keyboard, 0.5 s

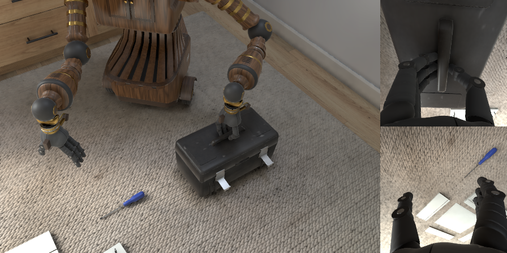R -446 1119 873, 0 100 0, 98 0 -20, 126, tips 0 -75 145, 23 74 147, 0 74 147, -23 74 147. L 175 1210 1060, 0 100 0, 53 0 -85, 19, tips 0 17 145, 23 -19 147, 0 -19 147, -23 -19 147. Camera 1416, 1 74 67, 100 -1 0

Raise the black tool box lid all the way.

R> d1 s1 L> d9 s3 q1 x17 thumb 0 -16 -9 index 0 9 -4 middle 0 8 -3 ring 0 8 -4
